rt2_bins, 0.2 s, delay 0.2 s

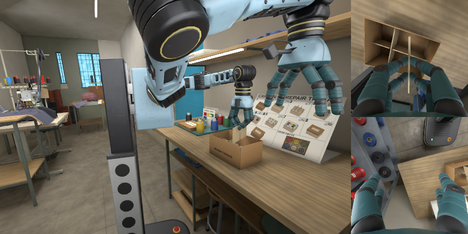R 335 -441 295, 0 0 -100, 0 100 0, 112, tips 19 -66 131, 19 66 131, -19 66 131, -19 -66 131. L 400 -133 161, -2 3 -100, 52 -86 -3, 0, tips 19 6 130, 19 -7 131, -19 -8 131, -19 6 131. Base. Camera -2 -739 354, 19 96 -20, 98 -20 -5

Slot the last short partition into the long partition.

0 128 128 128 128 128 128 0 128 128 128 128 128 128 128 128 128 128 128 128 128 128 121 128 128 107 255 128 128 128 128 128 128 128 128 128 128 128 128 128 128 128
